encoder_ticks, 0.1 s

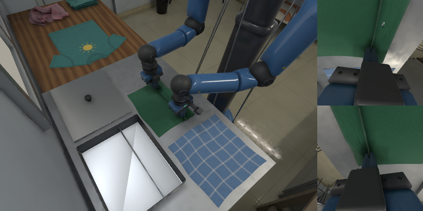R joints 0 -10 109 2 -108 -80, 333 -209 20, -18 3 -98, 97 -17 -18, 2. L joints -35 6 91 4 -105 -65, 369 -3 18, -16 3 -99, -97 17 17, 2. Torso joints 730. Base. Camera 787 235 729, -43 -39 -81, -69 72 2
2049,1931,3283,2070,816,1143,2,1653,2117,3082,2095,848,1312,2,730,0,0,2048

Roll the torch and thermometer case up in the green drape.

2049,1930,3283,2069,819,1143,0,1653,2117,3083,2095,848,1312,0,730,0,0,2048
